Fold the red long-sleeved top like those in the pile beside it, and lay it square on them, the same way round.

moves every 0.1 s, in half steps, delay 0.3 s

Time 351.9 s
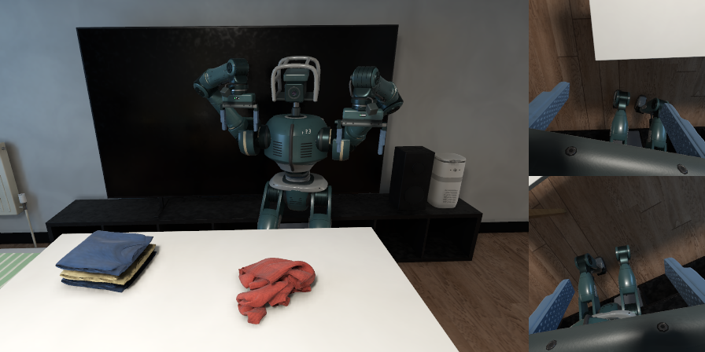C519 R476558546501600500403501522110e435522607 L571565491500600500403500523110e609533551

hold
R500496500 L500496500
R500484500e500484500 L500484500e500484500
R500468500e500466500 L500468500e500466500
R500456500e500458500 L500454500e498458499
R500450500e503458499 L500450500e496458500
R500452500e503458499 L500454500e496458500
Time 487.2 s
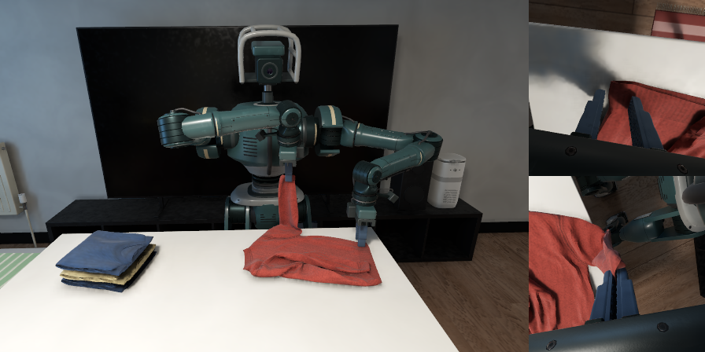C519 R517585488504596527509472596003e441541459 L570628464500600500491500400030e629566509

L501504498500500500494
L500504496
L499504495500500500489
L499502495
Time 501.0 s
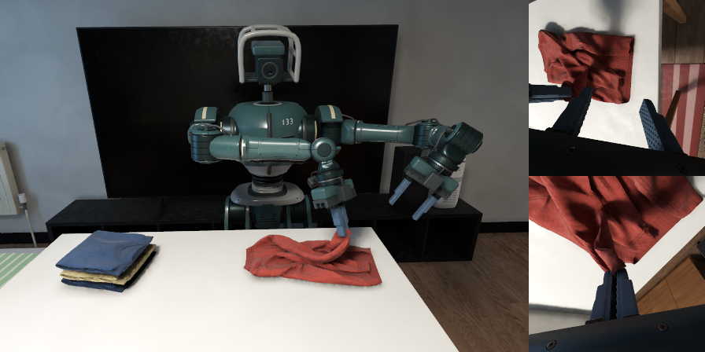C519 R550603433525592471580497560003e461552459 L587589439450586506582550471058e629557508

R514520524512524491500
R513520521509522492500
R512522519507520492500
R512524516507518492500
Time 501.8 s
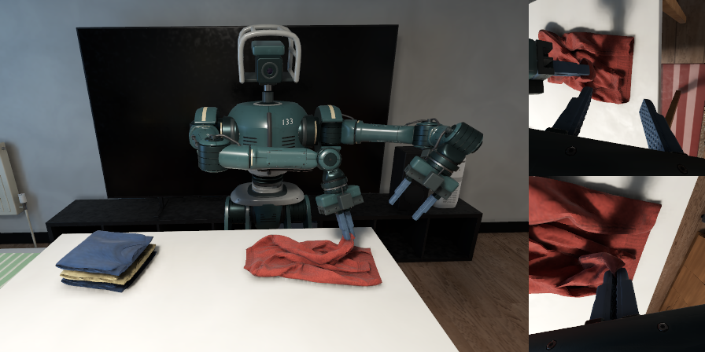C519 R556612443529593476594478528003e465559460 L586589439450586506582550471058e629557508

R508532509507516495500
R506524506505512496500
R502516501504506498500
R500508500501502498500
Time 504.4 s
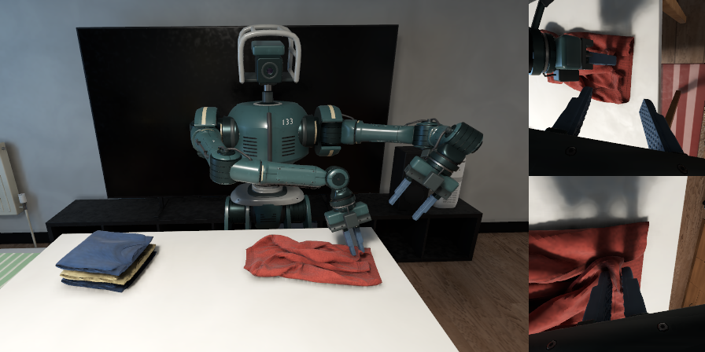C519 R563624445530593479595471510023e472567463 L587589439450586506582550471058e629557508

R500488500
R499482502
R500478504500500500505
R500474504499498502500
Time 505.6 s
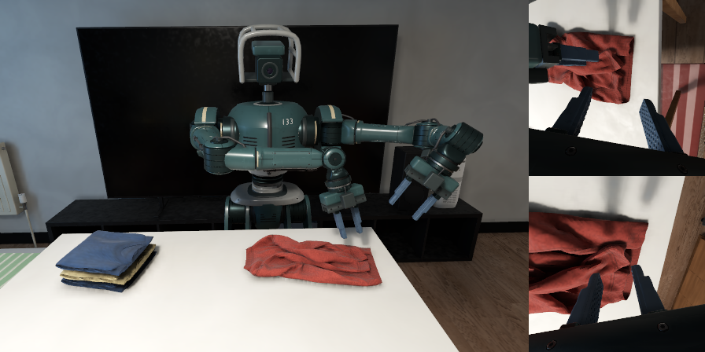C519 R556610449526595482594480529039e466558460 L586589439450586506582550471058e629557508

R443476516498476512503e460470493
R447484516498476512500e462484494
R451490513499476511500
R454498513501474510500
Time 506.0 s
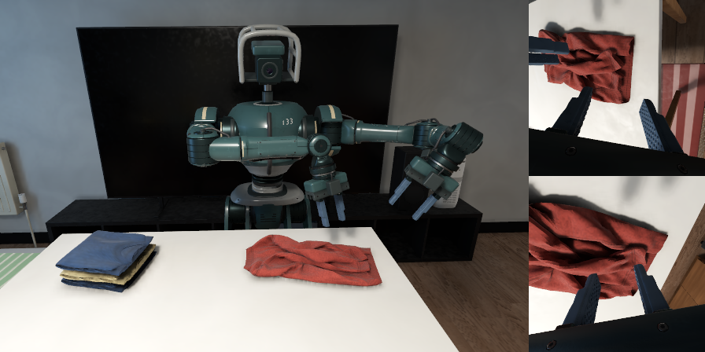C519 R543603452522596484588488546045e456552458 L586589439450586506582550471058e629557508

R458500513502472508503
R460502514502472508500
R458502513502470508500
R457500515502470508500
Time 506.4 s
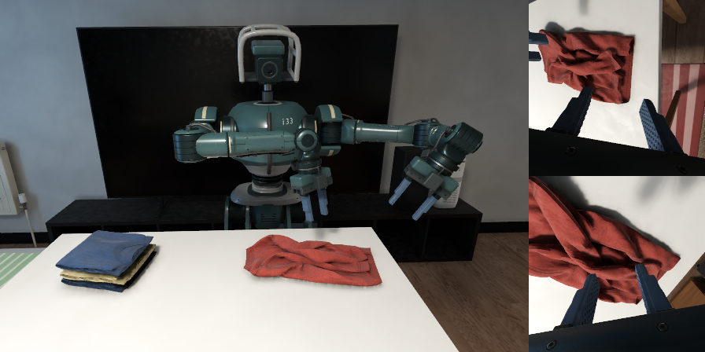C519 R533602455518598488577494563048e448551457 L586589439450586506582550471058e629556508

R457500515501472510503
R460500514501472510500
R460502514504472509500
R458502513504472509500
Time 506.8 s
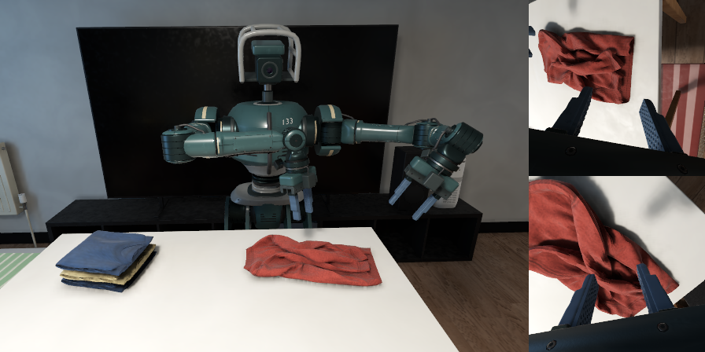C519 R524602459514599492561498579051e441550457 L586589439450586506582550471058e629556508

R458502513502472508503
R460502514502470508500
R460502514501470510500
R460502514501472510500
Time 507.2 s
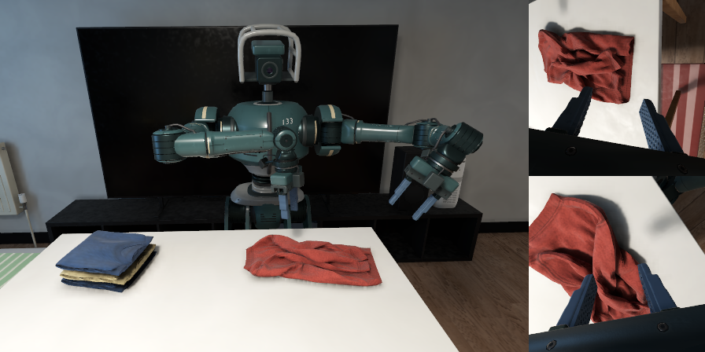C519 R515602462508600496542500591054e435551458 L587589439450586506582550471058e629556508

R463502513502474508500
R469502510503478506500
R477502508501484505503
R488502505501492503500
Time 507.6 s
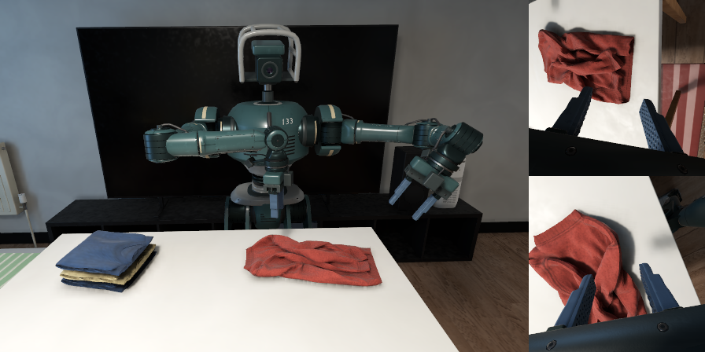C519 R506603465502600499521501598054e429550459 L587589439450586506582550471058e629556508

R497500501
hold
hold
hold
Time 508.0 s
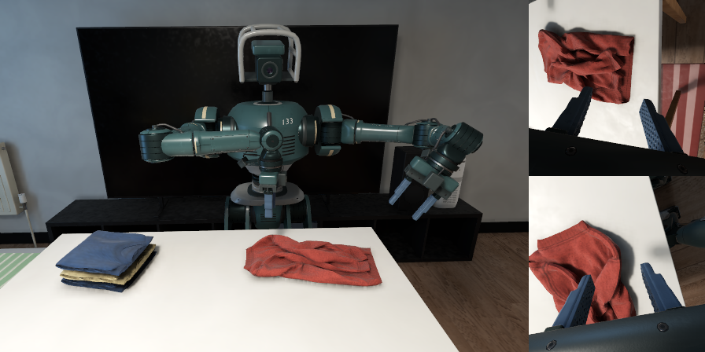C519 R503603466500600500514500599057e428551459 L587589439450586506582550471058e629556508

hold
R501510498500500500497
R500522496500500500493
R500534496
R500542496499500502496
R500542496
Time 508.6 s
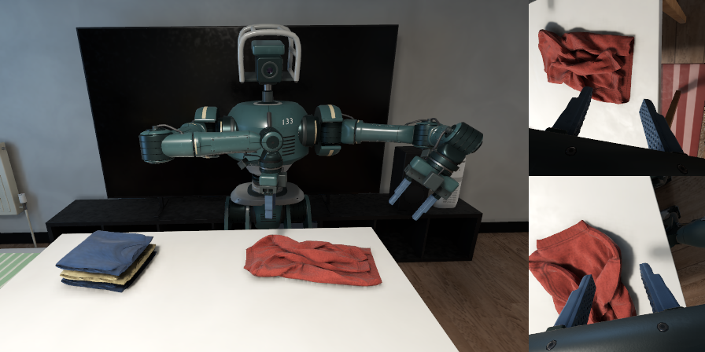C519 R503605466500600500514500599050e428552459 L587589439450586506582550471058e629556508

R500538496
R502534497
R501532498
R501528498
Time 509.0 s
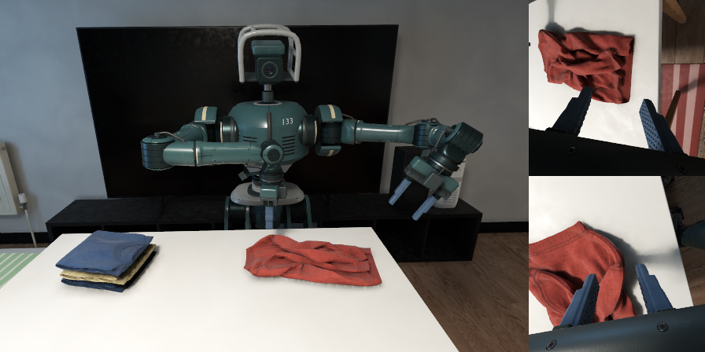C519 R503614465499600499514501599046e428557458 L587589439450586506582550471058e629556508

R500528500
R501526498
R501522498500500500497
R500516500500500500497
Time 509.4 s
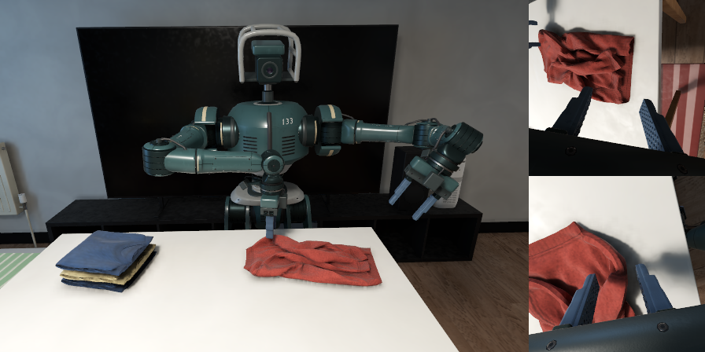C519 R503621464499600499514501599046e429560458 L587589439450586506582550471058e629556508

R500510500
hold
hold
R500500500500500500491
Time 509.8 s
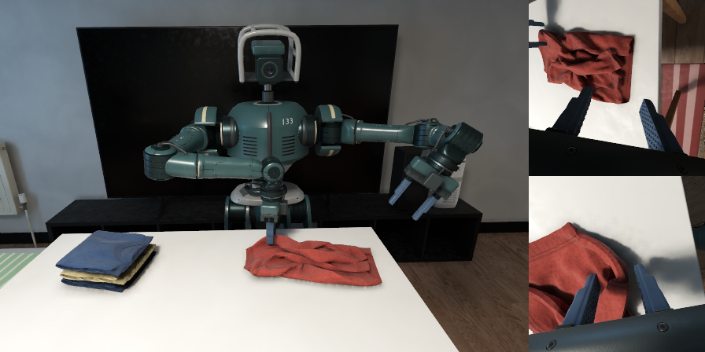C519 R503625464499600500514501599043e429562458 L587589439450586506582550471058e629556508

hold
R500500500500500500490
hold
hold
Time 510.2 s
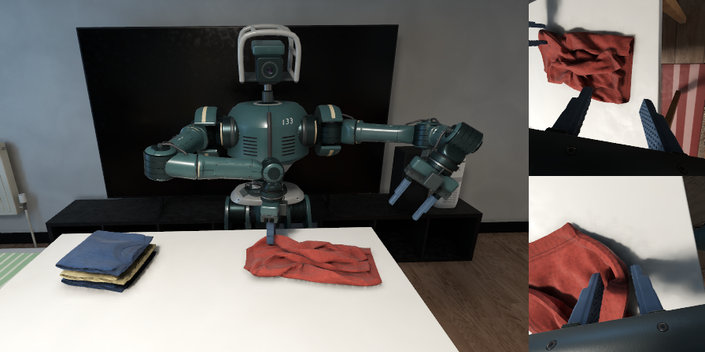C519 R503625464499600500514501599034e429562458 L587589439450586506582550471058e629556508

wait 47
R500500500500500500490
hold
hold
hold
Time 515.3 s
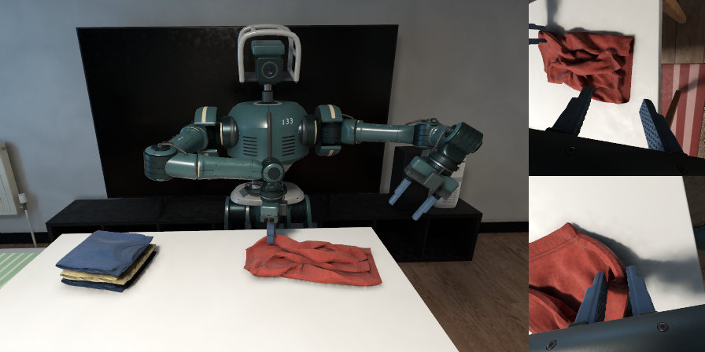C519 R503625464499600500514501599023e429562458 L587589439450586506582550471058e629556508

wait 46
R500500500500500500493
hold
hold
hold
R500500500500500500495
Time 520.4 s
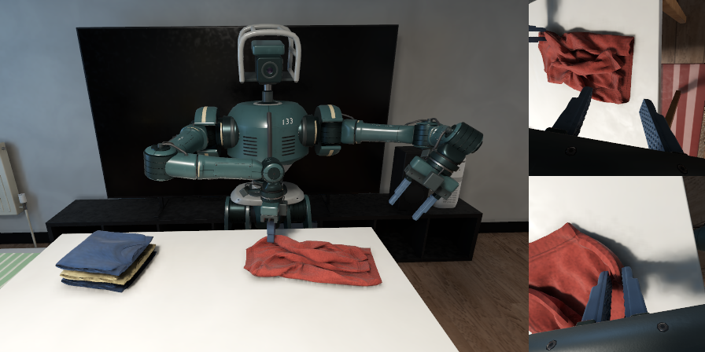C519 R503625464499600500514501599009e429562458 L587589439450586506582550471058e629556508

hold
hold
hold
hold
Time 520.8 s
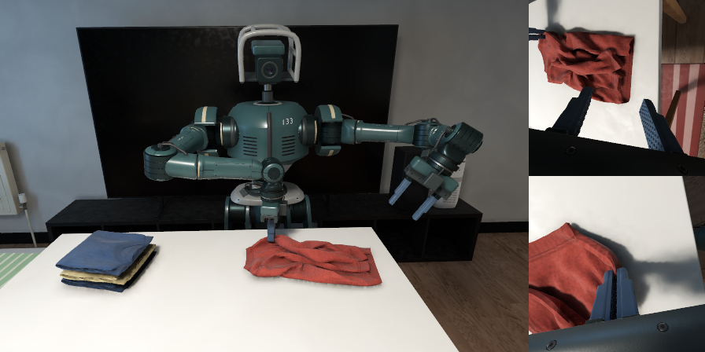C519 R503625464499600500514501599003e429562458 L587589439450586506582550471058e629556508

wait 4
R498498499504504498500
R496496495509508496500
R494494494512512495500
R494494494515516495500
R492494493516518496500
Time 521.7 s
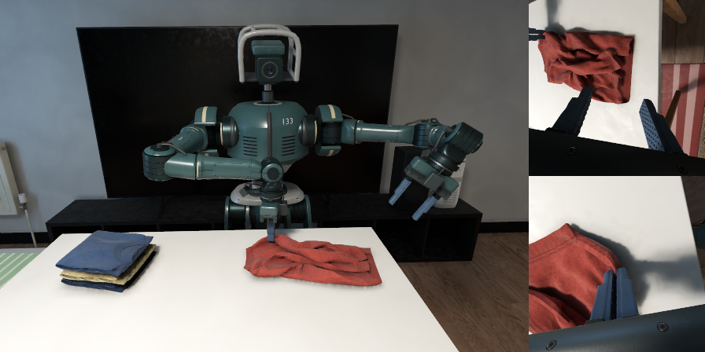C519 R503624464501600503517497599003e427563459 L587589439450586506582550471058e629556508

R492494493517518494500
R492496493517518494500
R493498492516518496500
R493498492515518495500
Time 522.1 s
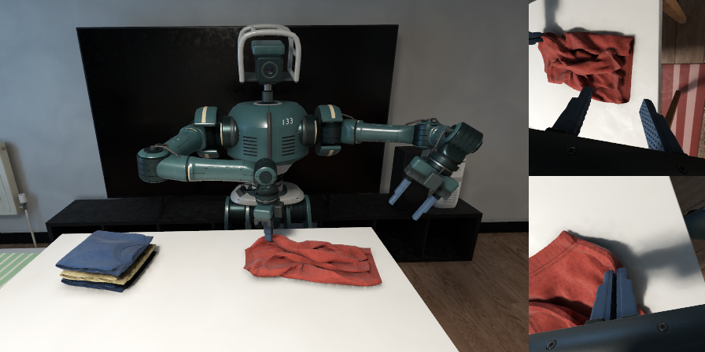C519 R501623462507599514529485594003e423565460 L587589439450586506582550471058e629556508

R495498493515516495500
R494500494515516495500
R492502493515516495500
R493504492515516495500
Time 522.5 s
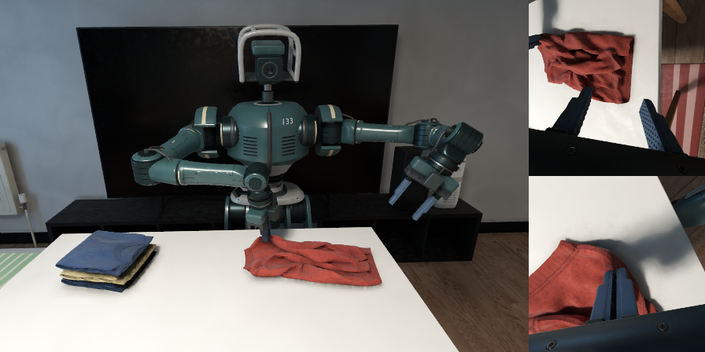C519 R500622460513596524540472587003e419567462 L586589439450586506582550471058e629556508

R493504492515518495500
R495504493515516495500
R493506492515516495500
R493508492516516496500
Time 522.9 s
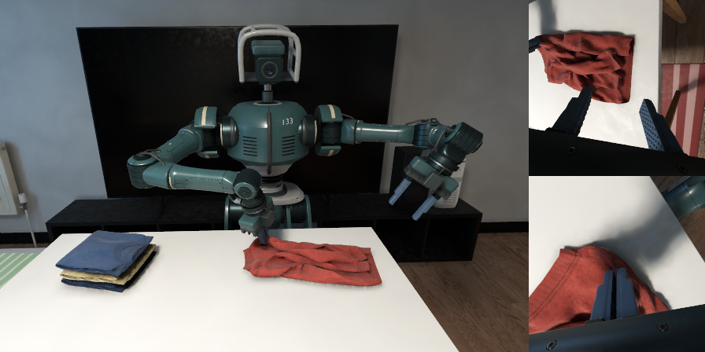C519 R498623459521592533549461578003e415570463 L587589439450586506582550471058e629556508

R493506492515516495500
R495506493512514495500
R496506495508510498500
hold
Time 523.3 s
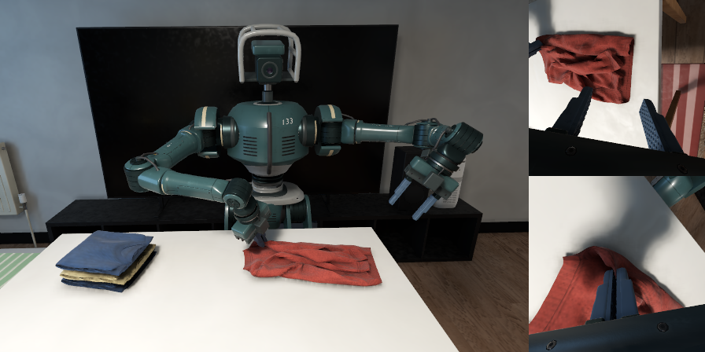C519 R497624457530587540556450566003e412573465 L587589439450586506582550471058e629556508

hold
hold
hold
hold
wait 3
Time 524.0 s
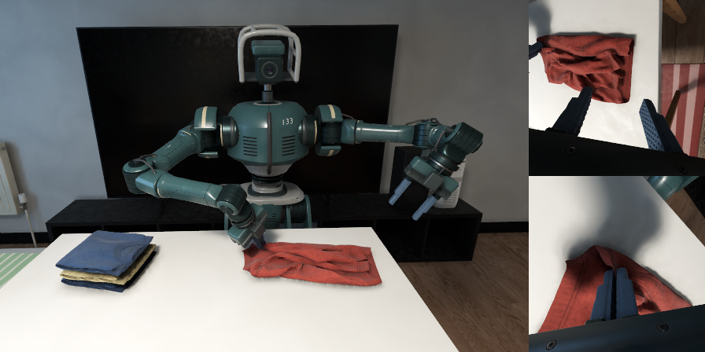C519 R497625456533585542558447562003e411574466 L587589439450586506582550471058e629556508

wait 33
R500500500500500500515
hold
hold
hold
hold
R499496497
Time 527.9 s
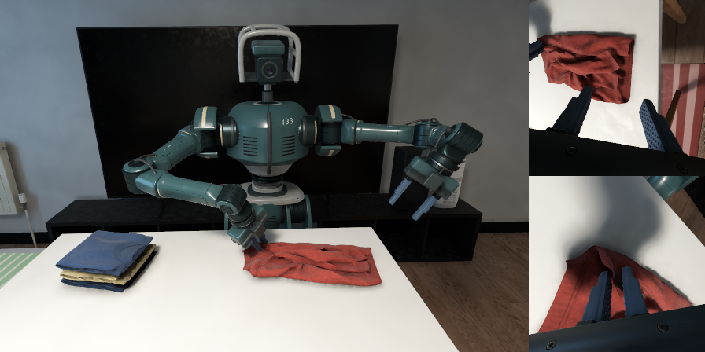C519 R497625456532585542558447562018e411574466 L587589439450586506582550471058e629556508

R498492496500500500503 L498500499501500498500
R495484493 L495500497502500497500
R493478489500500500503 L493500496503500495500
R493476489 L490500497503500495500
R494478494498498499503 L486500497503500495500
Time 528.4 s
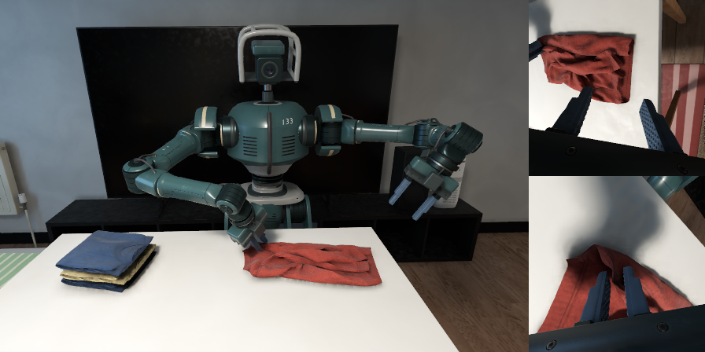C519 R496624456532585542558447562021e411574466 L586589439451587507582549472058e629556507

R495482497494488499500 L482500495503498495500
R494484499487478499503 L478500494504498493500
R496484500482474499500 L473502494504498493500
R496484502481474496500 L468502491502498492500
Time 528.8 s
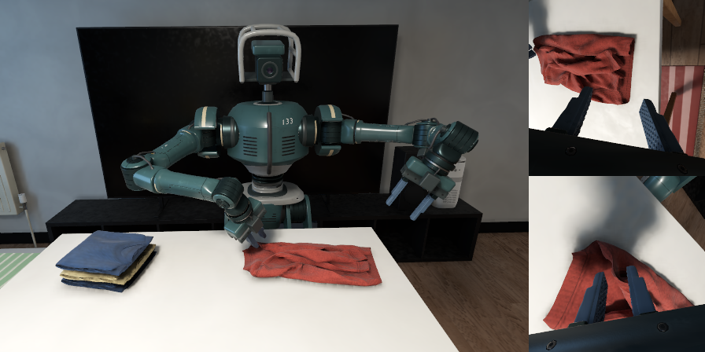C519 R495619454532585541557448563025e410571466 L584589438454589509584546473058e627556504

R495484504481474496500 L464502491502498492500
R494484506480474498505 L457502491502498492500
R496484507480472498500 L455502490502498492500
R496484507482472499503 L450502490504498493500
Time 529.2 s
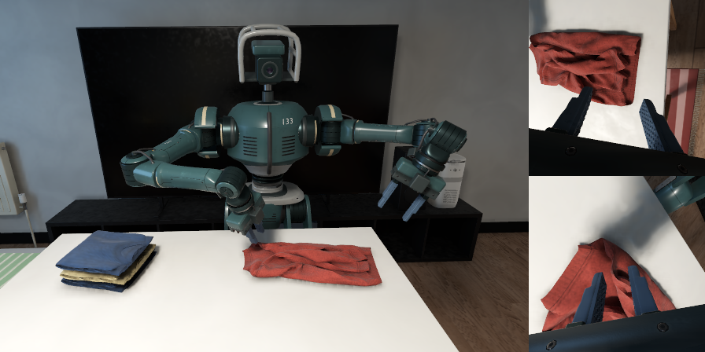C519 R494615454526590535542457580028e410568465 L577590437459591510587542475058e624555499

R496486507482472499500 L449502489504498493500
R498488508481474496503e495484501 L446504490502498492500
R499488506481474496500e495484501 L445504492502498492500
R499490506482472499500e498484499 L445502492504498493500
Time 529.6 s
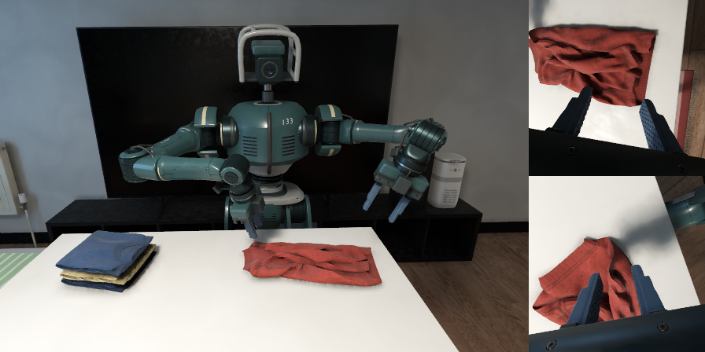C519 R493612456520594526524469592036e410565465 L567590435465593512590537478058e620554492

R498492508482472499500 L446504490504498493500
R499492506481474496505 L447504493502498492500
R498492503481474496500 L448502494502498492500e465482468
R498494503482472499500 L450502495502496492500e466484471
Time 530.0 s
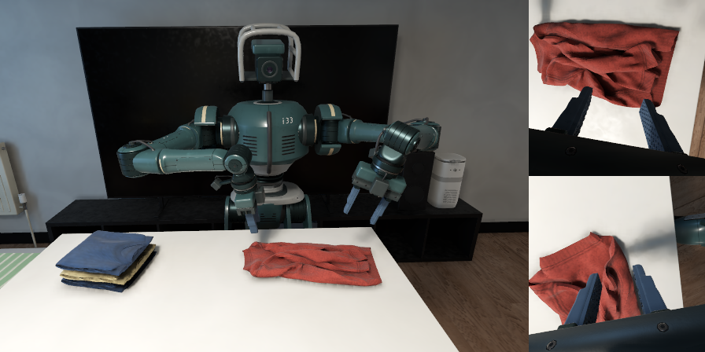C519 R492609457517597516503483599039e409561465 L555591433470594514593532480058e612553484

R498498503484472500500 L454504497502496492500
R500500504487472502504 L455506498501498494500
R498500503491470504500 L456506496500498493500
R499500502493468508500 L456506496500498493500
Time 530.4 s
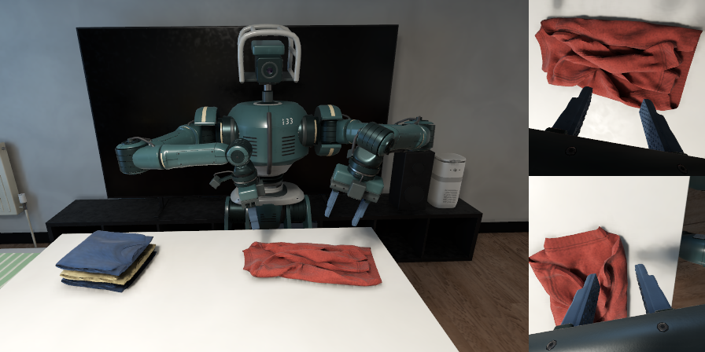C519 R492608458516598506482497598044e408560465 L543592432476596515595526483058e605550478

R501502503493468508500 L455508498499498495500
R500502504492470507500 L457512499499498495500
R498500503492470507500 L457514499499498495500
R499500502494468506504 L456514496499498495500
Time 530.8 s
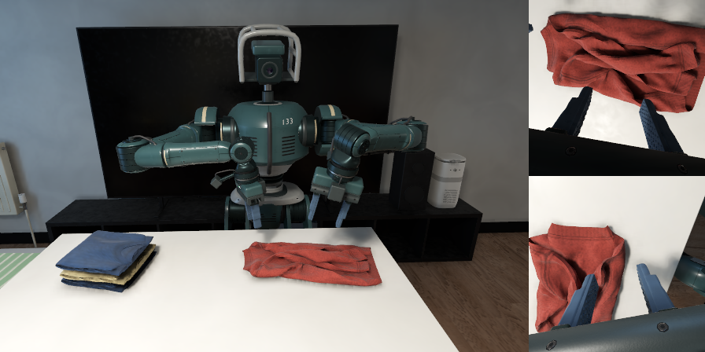C519 R492608459512599502459503591048e411559464 L533593431481597515596521484058e597549473

R501500503494468506500 L458514497500498493500
R501502503492470507504 L458516497500498493500
R501502503492470507500 L457518499499498495500
R502502501493468508500 L457518499499498495500
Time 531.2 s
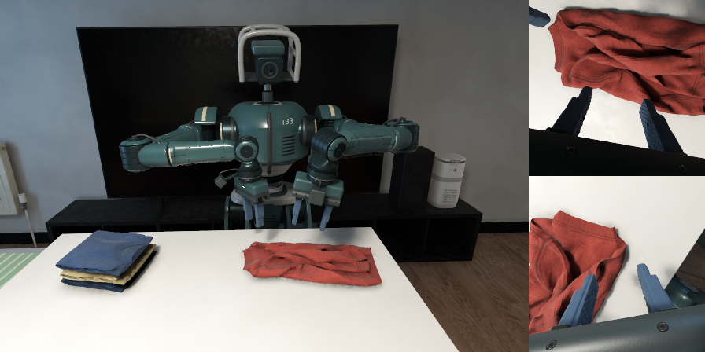C519 R491608460507600498438505578052e413558463 L523596430485598513598516486058e589549469

R503502502493468508500 L458518497499498495500
R502504501492470507503 L458520497499498495500
R502504501492468507500 L457522499500498493500
R503504502493468505500 L457522499500498493500
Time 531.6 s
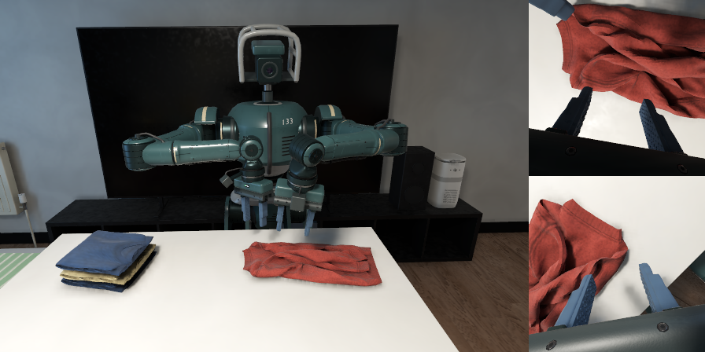C519 R492609460502600493421506561053e416557462 L514600430490599512598511487058e580550465

R504504500493470505500 L458522497499498495500
R503504499493470508503 L460524498499498495500
R503506499493468508500 L460524498499496495500
R505508499492468507500 L460524498499496495500
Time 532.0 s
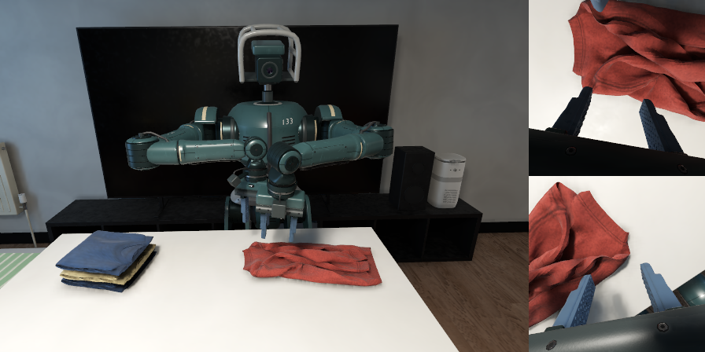C519 R492610460500599487408505539056e418556461 L504605430495599512599506489058e569551463

R504508500493474505500 L464520498499498495500
R503506499495480504500 L473516499499500495500
R503502499498488503500 L485510498499500497500
hold
